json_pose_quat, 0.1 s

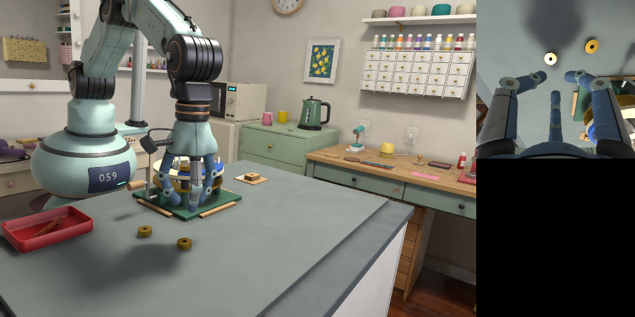R 618 -154 102, 0 1 -100, -85 53 1, 34, tips 0 -25 147, 22 13 146, -22 13 146. Base. Camera 1036 -553 334, -59 76 -25, 78 63 7
{"arm": {"position": [0.618, -0.154, 0.102], "rotation": [0.000, -0.483, 0.876, 0.003], "gripper": 0.034, "thumb": [0.000, -0.025, 0.147], "index": [0.022, 0.013, 0.146], "middle": [-0.022, 0.013, 0.146]}, "base": [0.000, 0.000, 0.000]}

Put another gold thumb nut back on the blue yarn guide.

{"arm": {"position": [0.628, -0.170, 0.069], "rotation": [0.003, -0.471, 0.882, -0.001], "middle": [-0.021, 0.012, 0.146]}}
